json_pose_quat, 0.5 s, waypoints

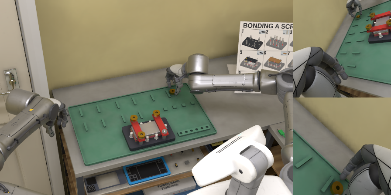R 793 -169 882, 2 0 -100, 98 18 2, 19, tips 15 26 134, 16 76 135, 7 47 80, -11 44 71. L 607 337 998, 0 0 -100, -71 71 0, 36, tips 14 -25 135, 26 -77 135, 7 -77 135, -11 -43 71. Base. Camera -352 408 2049, 67 -27 -69, -33 -94 5
{"right": {"position": [0.793, -0.169, 0.882], "rotation": [0.006, 0.639, 0.769, 0.006], "gripper": 0.019, "thumb": [0.015, 0.026, 0.134], "index": [0.016, 0.076, 0.135], "middle": [0.007, 0.047, 0.080], "ring": [-0.011, 0.044, 0.071]}, "left": {"position": [0.607, 0.337, 0.998], "rotation": [0.001, -0.383, 0.924, -0.001], "gripper": 0.036, "thumb": [0.014, -0.025, 0.135], "index": [0.026, -0.077, 0.135], "middle": [0.007, -0.077, 0.135], "ring": [-0.011, -0.043, 0.071]}, "base": [0.000, 0.000, 0.000]}

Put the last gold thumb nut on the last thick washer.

{"right": {"position": [0.793, -0.169, 0.872], "rotation": [0.006, 0.639, 0.769, 0.007], "gripper": 0.000, "thumb": [0.017, 0.046, 0.130], "index": [0.019, 0.057, 0.131], "middle": [0.007, 0.047, 0.078], "ring": [-0.011, 0.044, 0.069]}}
